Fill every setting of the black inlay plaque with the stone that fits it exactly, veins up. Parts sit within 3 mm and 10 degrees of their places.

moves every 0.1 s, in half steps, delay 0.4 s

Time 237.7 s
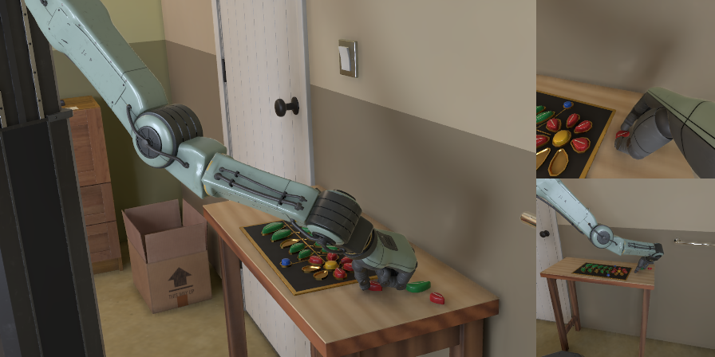C517 R539641537487587548596500526006t520537649i521572651m508552581r487550572e450567541

Rt500498500i500502500
R500498500t500494500i499506500m500500502r500500501
R500490500t500492500i499508500m500499504r500499504
R500478500t499496500m500498505r500499505
R498464500500502500500t499500500i499503500m500499504r500499505
R498454500500504500500t500503499i500500499m500500503
R498462500498514500500m500500502r500500502
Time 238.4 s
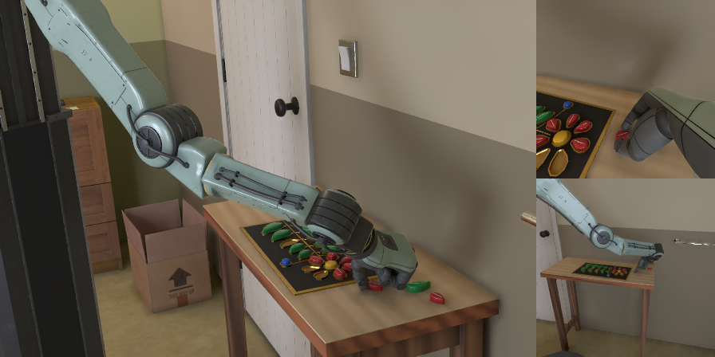C517 R539641537487587548596500526011t520534649i521575651m508552581r487550573e450567541

R498474501496526501500t500501500m500501502
R495488505496538501500m500501502r500500501
R493496503494546499500
R491500504494552501500m500501502
R493500504491556502500
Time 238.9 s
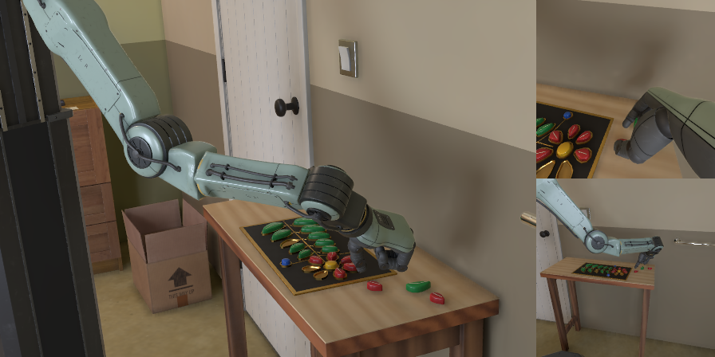C517 R539631537491588547598500518015t520532648i520580650m508551587r487548579e445572545

R493502504491558502500
R495500505491556502500
R494500507493552503500
R497502505493550504500
R497502505493550504500
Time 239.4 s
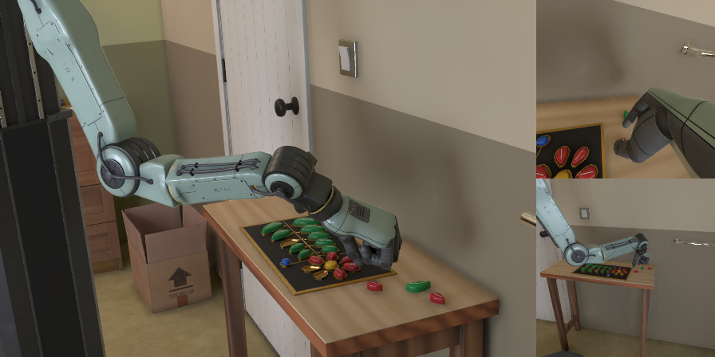C517 R538630537512591541596501470016t520531649i520581650m508552590r487548580e428585558

R497500505495550505500
R499500506494552507500
R499502506494554507500
R499502506496558509500
R500502508497562512500
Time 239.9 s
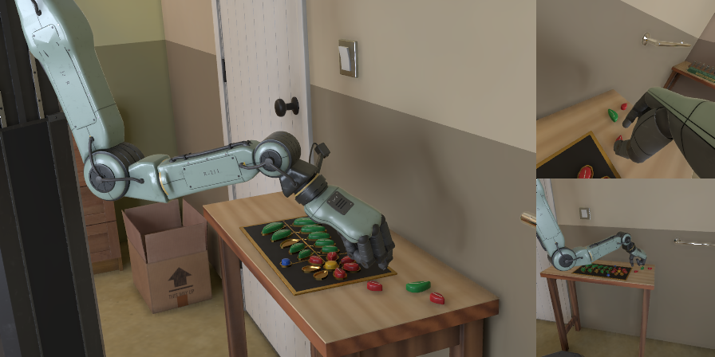C517 R537630538526593525569500428016t520531649i520581650m508552590r487548580e418589569

R502502509497564512500
R503502507497566512500
R501504504499568512500
R501510504501566513500
R501516504502562511500
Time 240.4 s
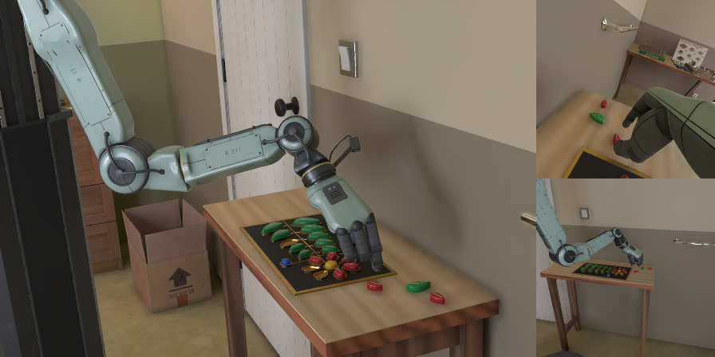C517 R537630539528596507521501402016t520531649i520581650m508552590r487548580e424588574

R501520504504554511500
R501516502504540509500
R500510500503526505500
R498506501501514502500
hold
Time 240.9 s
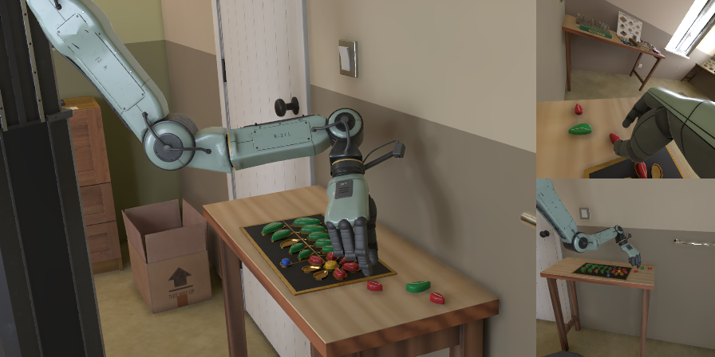C517 R537632539520598492465500406016t520531649i520581650m508552590r487548580e446578576

hold
hold
R503506497500502500500t500501500
R505512495500506500500t500504499i500499500m499500500
R505520495502506500500t500507498i500495499m500500497r500500497
R505526495502506500500t500501500i500501500m499500500r500500501
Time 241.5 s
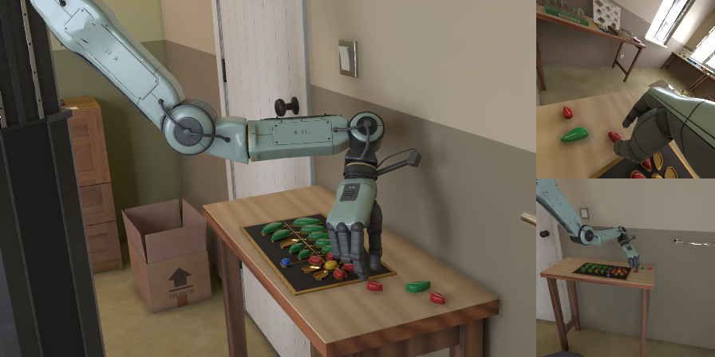C517 R537635540514598490445500417016t520531649i520581650m508552590r487548580e456571576

R502522499t500502500i500498500m500500499r500500499
R502512500t500504499i500496499m500500497r500501497
R498506500t500498500i500500501m500500501r500500501
R498502500
hold
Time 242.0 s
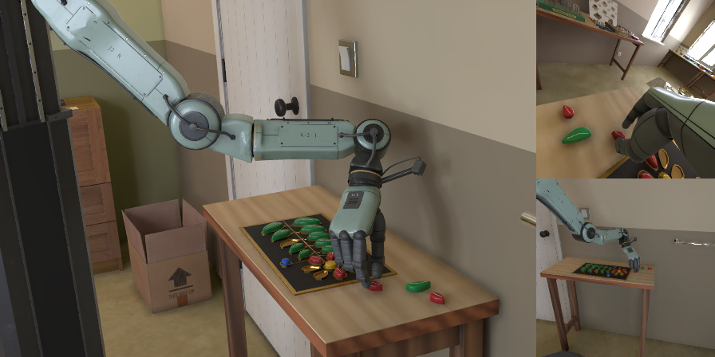C517 R538640539513599490441500419010t520536648i521578649m508552588r487548578e460568575

hold
Rt500502501i500496500
Rt500504501i500494500
Rt500504500
Rt500506500i501493500
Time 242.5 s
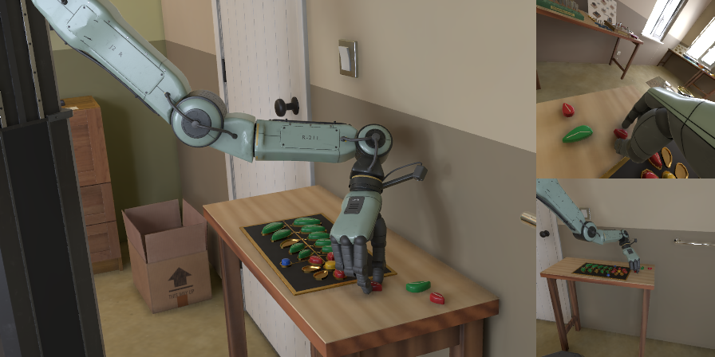C517 R538641539514599490441500419012t520534648i521579650m508552589r487548580e461567575

Rt500506500i501494500
Rt499502500i500498500
Rt500504498i500495498m500500499r500500499
Rt500508497i501492497m500500496r500500496
R500496500
R500486500t501510498i501492498m500500496r500500496
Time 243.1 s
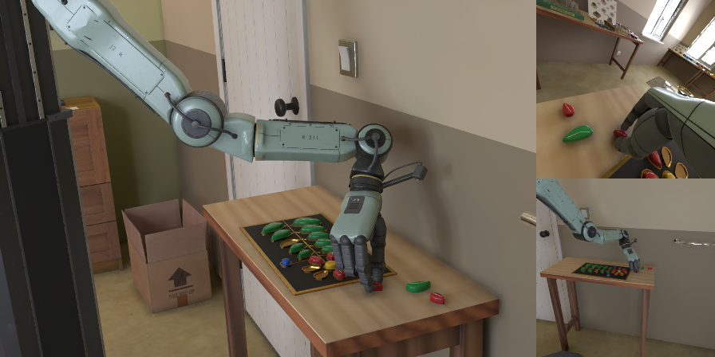C517 R538641539514599490441500419006t520537649i521572651m508552590r487548580e461567575

R500470500m500500496r500500497
R500456500m500500496r500500497
R495456503500492500500m500500496r500500497
R490466506500480500500m500500496r500501497
R481480510500466500500
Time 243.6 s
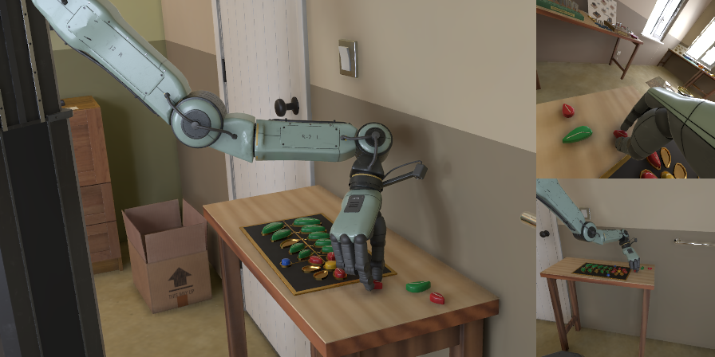C517 R538640539514599490441500419005t519538649i521571650m508553586r487548576e460567575

R474490513498456500500m500500497r500501497
R472500516498448500500m500500497r500501497
R469502517500438500500
R465502517500434500500m500501498r500501498
R465500517500434498500
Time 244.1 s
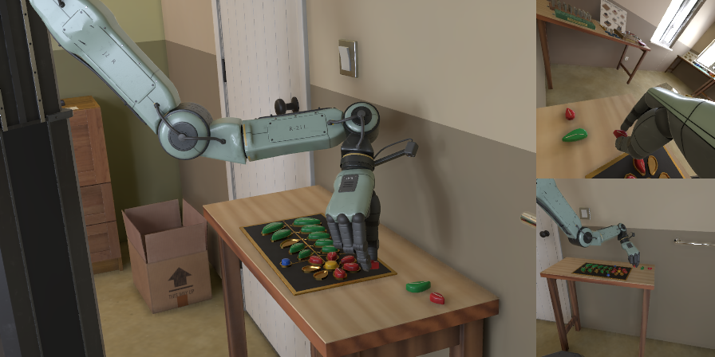C517 R536630540515599493454500411005t519538649i521571651m508553580r487549571e452574576

R465500518500434498500
R466502521500434500500
R467506519500434500500
R469510517500434498500
R469516517500438498500
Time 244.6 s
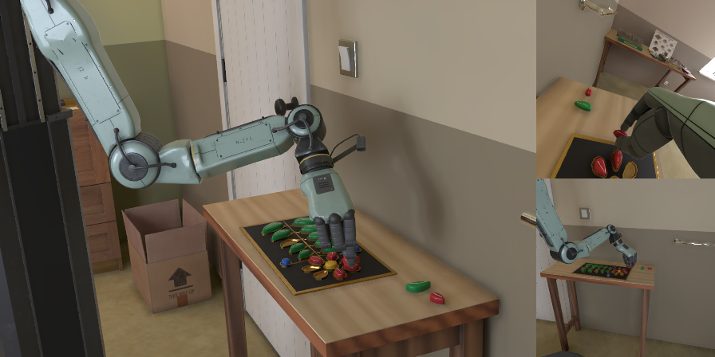C517 R527630545517599502510500401005t519538649i521571651m508554576r487551568e425588577

R474518516500446498500
R481518512500458500500
R488516507500474500500
R493510504500486500500
R496504501502494500500
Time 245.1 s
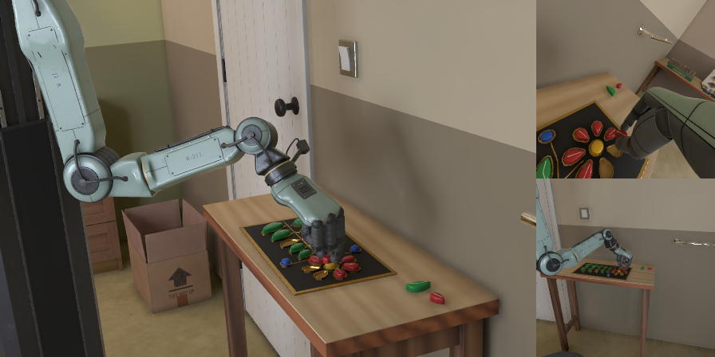C517 R518632551513599511567500426005t519538649i521571651m508554576r487551568e403592576

Rt502508498m500500499r500501500
hold
hold
R502504499
R502510499500502500500
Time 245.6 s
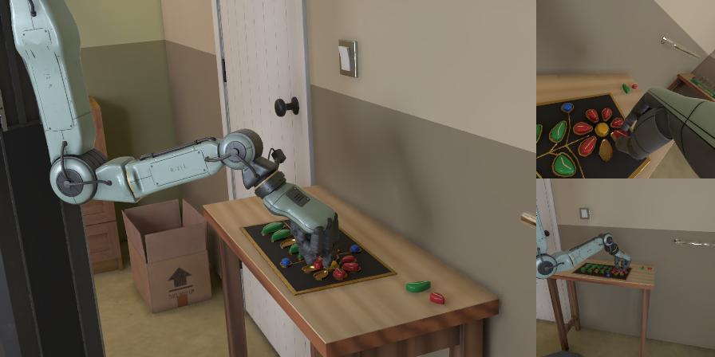C517 R514635553510599514582500443005t519538649i521571651m508554576r487551568e398593577

R501516496
R501518496
R500516498
R500512500
hold
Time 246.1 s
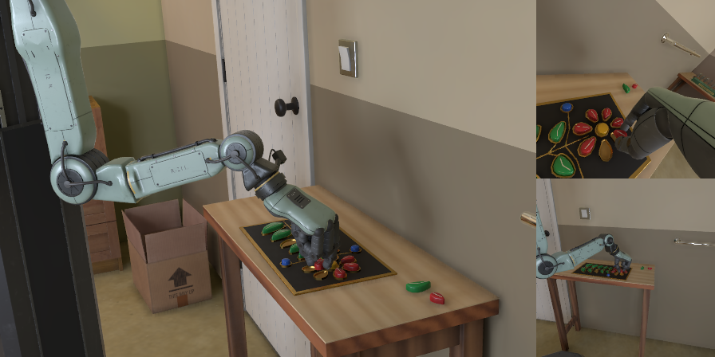C517 R515636553510599514582500443005t520538649i521571651m508554575r487552568e399593577

hold
hold
R500500500t501504499i501496499
R500502500t500501500i500499500
Rt500499500i500501500
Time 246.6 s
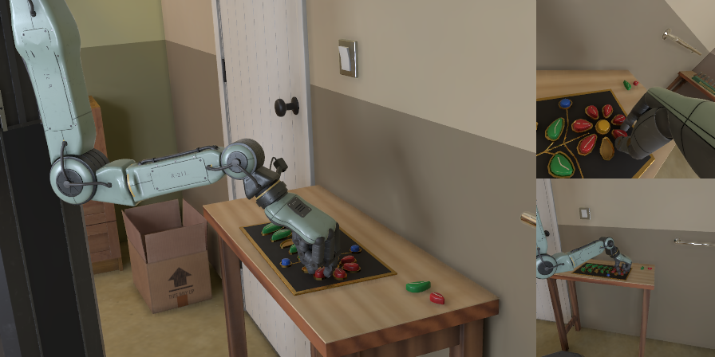C517 R515640552510599514582500443005t520538649i521571651m508554575r487552568e398593577

hold
R498500500t500499500i500501500
R498498501t500499500i500502500
R498490501t500495500i499505500m500500501r500500501
R500480500t500497500i499507499m500500502r500498505
R502466499500502500500i499504499m500499509r500499506
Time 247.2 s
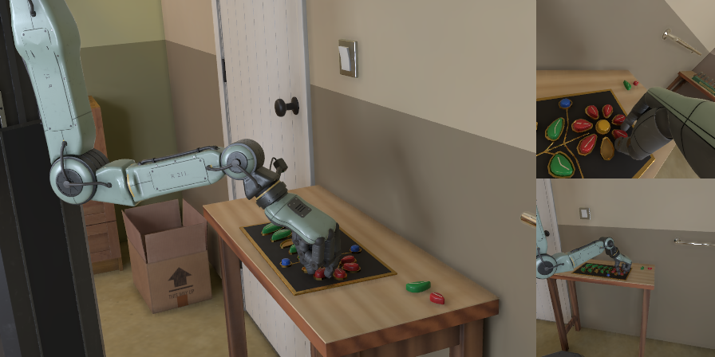C517 R515640552510599514582500443008t520536649i521572651m508554575r487552568e398593577

R507458496500504500500t500502500m500499506r500499506
R525464489500512500500i500499500m500499509r500499506
R546478480502522500500m500500506r500499505
R571490467502534500500m500500506r500499504
R590498459500544500500
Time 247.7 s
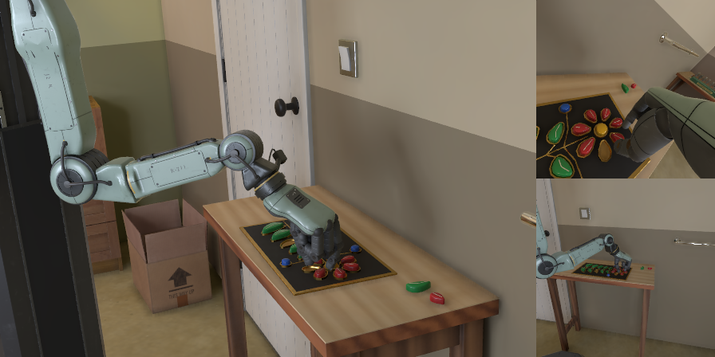C517 R515634552510598514581500442014t520533649i520579650m508553581r487550573e399593577

R594506458498546500500
R592510460498546500500
R582512464500542500500r500500501
R573514468500536500500
R562516473498530500500
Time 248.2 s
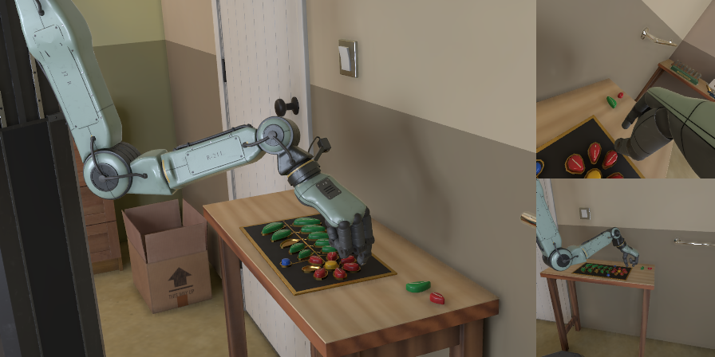C517 R533630544514598511560501420011t520535649i521578650m508552589r487549579e416590574

R543512481498522500500
R526508487498514500500
R512504494
R502502499500502500500
R500500500
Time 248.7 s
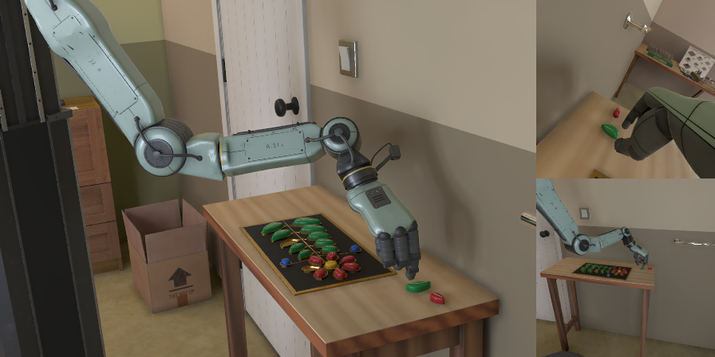C517 R553634535517598506530501405011t520535649i521578650m508553589r487549580e443579571

hold
Rt500499499i500501500
R502502500t500496499i500504500
R503506503
R507514504t500497500i499503500
R509520504498500500500
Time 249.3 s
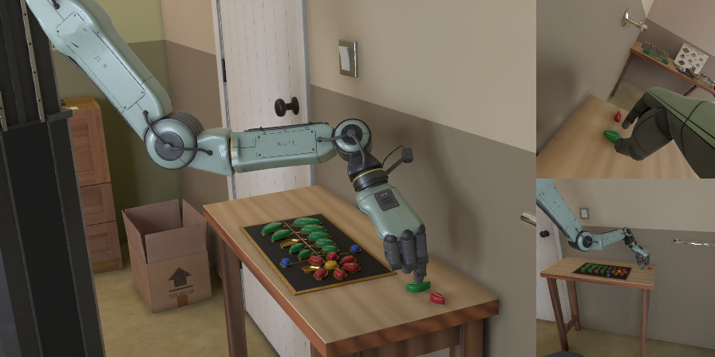C517 R556635534517598505525501403011t520535649i521578650m508553589r487549580e449576571

R508520502
R504520501
R500514500
R500508500
R500502500
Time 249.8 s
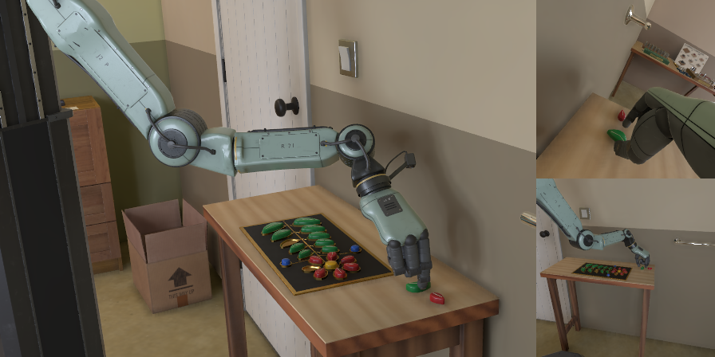C517 R557638535517598504525500403017t519531648i520581650m508553589r487549580e450575571

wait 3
Rt500504500i500496500
Rt500505500i501495500
Rt500505500i501495500
Rt500504500i501495500
Rt500504500i500495500
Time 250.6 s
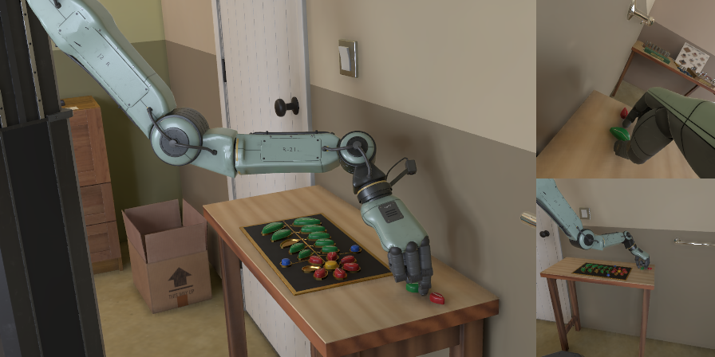C517 R558641535517598504525500403017t519531648i520581650m508553589r487549580e451574571

Ri500495500
Rt499500500i500499500
Rt500504499i501496499m500500499r500500499
R500502500t500507498i501493498m500500496r500500496
Rt501508498
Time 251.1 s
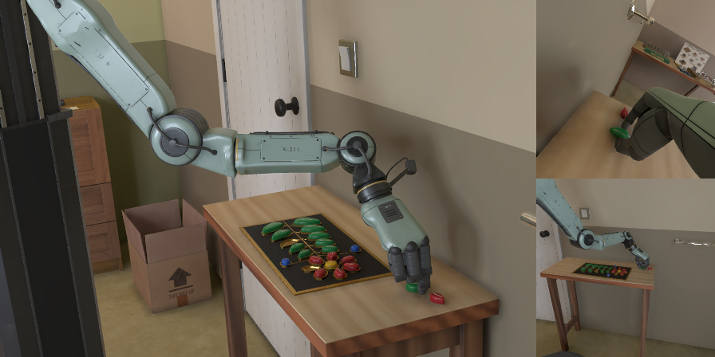C517 R558641535517598504525500403009t520536649i521575650m508553589r487549580e451574571

R500494500t501508498i501492498m500500496r500500496
R500484500m500500496r500500497
R500470500m500500496r500500497
R496456499500502500500m500500496r500500497
R486454499500508500500m500500496r500501497
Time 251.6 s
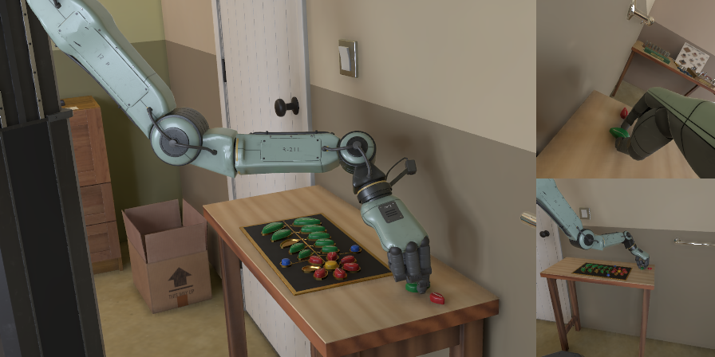C517 R558641535517598504525500403006t520537648i521573650m508553586r487549577e451574571

R469466499500518500500
R451484497500530500500m500500497r500501497
R433496495500540502500m500501497r500501497
R421506494501548502500
R417512493502552500500
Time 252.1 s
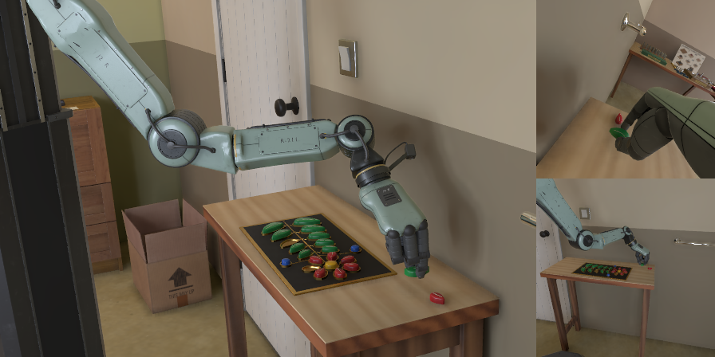C517 R556632534517598503523499403006t520537649i521573650m508553580r487549572e450575571

R419518493500550502500m500500499r500501499
R429520496500544502500
R449518496500532502500
R468512497500520502500
R484510498501512502500
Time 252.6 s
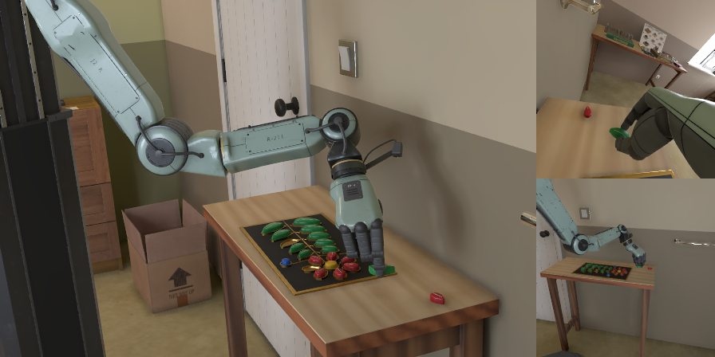C517 R538631533518598498484501401007t520537649i521573650m508554576r487551568e443580573

R494512499
R500518500500500502500
R500524500
R500522500
R500516500
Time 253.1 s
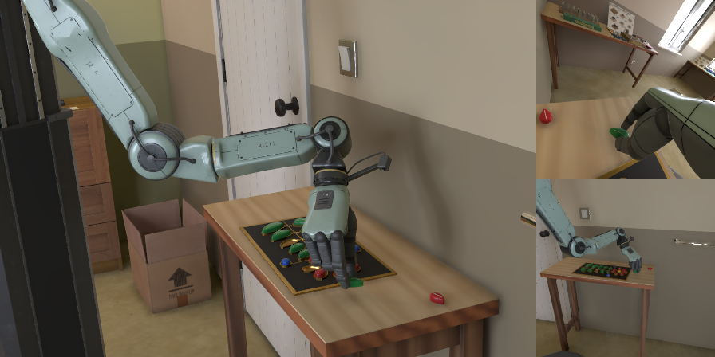C517 R525635532516598493458500409007t520537648i521573650m508554576r487552568e439582574

R500510500
hold
hold
hold
Rt500504499i500497499
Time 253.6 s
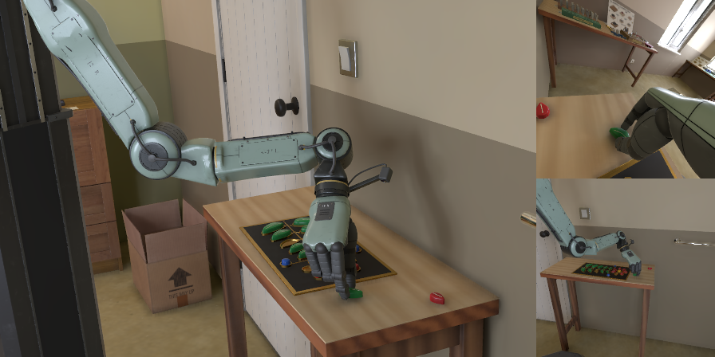C517 R525641532515599493458500409007t520537648i521573650m508554576r487552568e440581574

R500502500t500499500i500501500
hold
Rt500499500
Rt500499500i500501500
R500500500t500498500i500502500
R500490500t500494500i499506500m500500501r500499501
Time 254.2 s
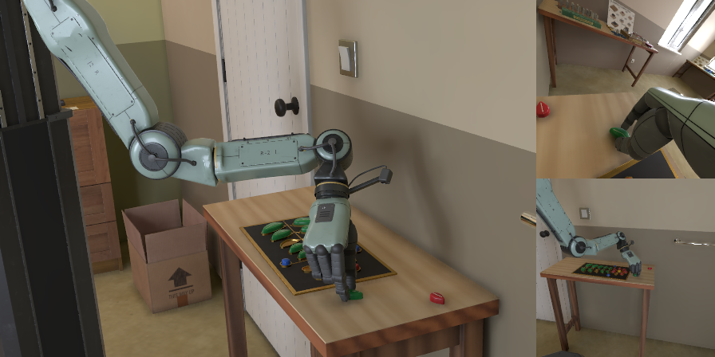C517 R525641532516599493458500409007t519537649i521573650m508554576r487552568e440581574

R500478500t500492500i499508500m500499506r500498506
R500462500t500495500i499506500m500499505r500497508
R498454500500496500500t500499500m500499509r500498508
R500460500500486500500m499500505r500499506
R500472498500474502500m499501505r500500504
R501486496501460502500m500500503
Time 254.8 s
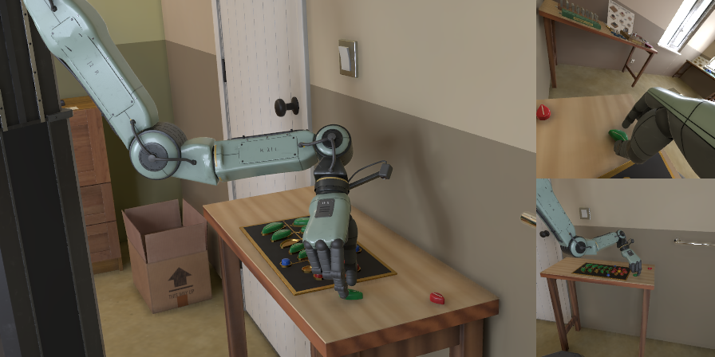C517 R525639532516598493458500409016t519531649i521579650m508553577r487550569e440581574

R501496496501448502500m500500503
R500500498500440502500r500500501
R500500498500438502500m500500502
R500500498500436502500m500500502
R503500497500436502500
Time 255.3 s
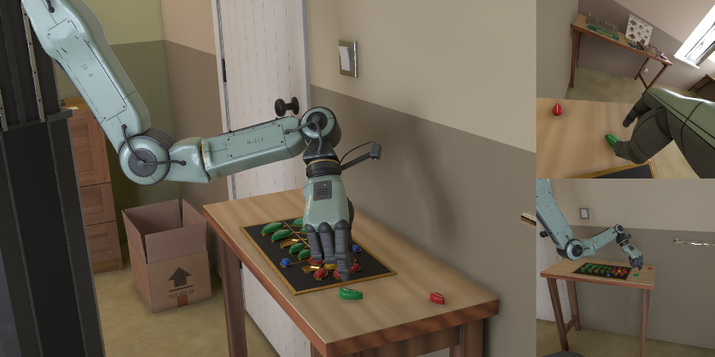C517 R525630531515599498482500402018t519530649i520583651m508553587r487548579e434584573

R503500497498436501500
R502500499498438500500
R502502499500440500500
R502500499500440502500
R502500499498440501500
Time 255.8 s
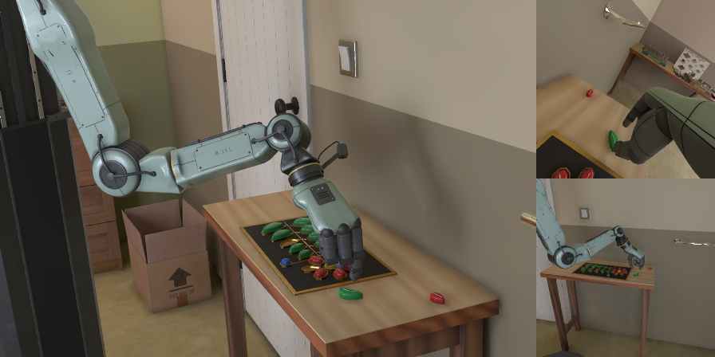C517 R526630531511599505542500409018t519530649i520583651m508552589r487548580e421589572

R502500499498442500500
R502500499498442500500
R502500499498440501500
R502500500498438501500
R504500499498436500500
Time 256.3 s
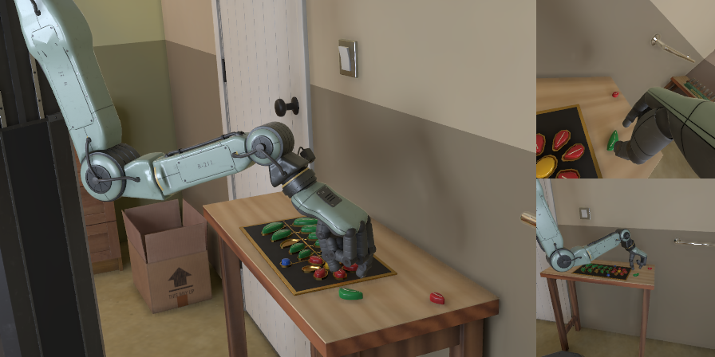C517 R526630531505600508585500447018t519530649i520583651m508552589r487548580e416590569

R502500499498436500500
R502498500496436499500
R502500500496436499500
R502500500498436500500
R502500500498434500500
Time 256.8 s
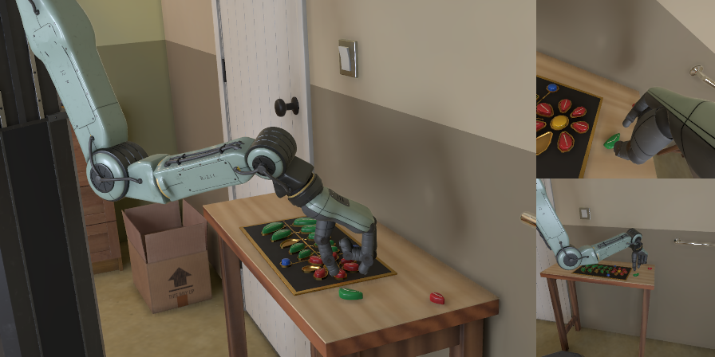C517 R527630531500600507600500504018t519530649i520583651m508552589r487548580e421588563

R502500499498434500500
R502504500499436498500
R500510500499438498500
R500516500499442498500
R502518500499448498500
